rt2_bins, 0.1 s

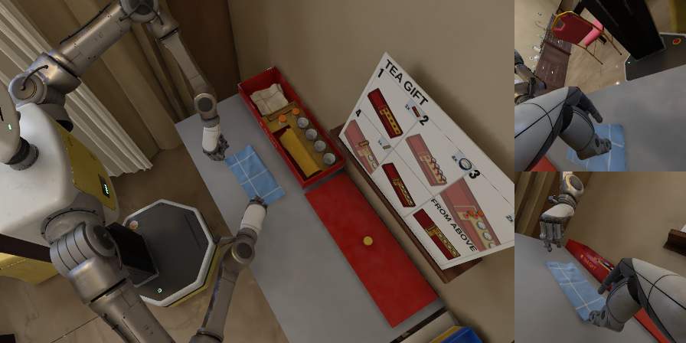R 498 -235 71, 26 37 -89, 72 53 44, 21, tips 14 25 134, 16 76 135, 7 48 81, -11 44 71. L 498 19 73, 37 -16 -92, 75 63 19, 20, tips 14 -25 134, 16 -76 135, 7 -47 80, -11 -43 71. Base. Camera 404 -563 1169, 14 37 -92, 87 -48 -6

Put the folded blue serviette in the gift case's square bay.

0 128 130 130 123 130 137 196 128 128 128 128 128 128 128 128 128 128 128 128 131 127 130 125 136 136 198 128 128 128 128 128 128 128 128 128 128 128 128 128 128 128
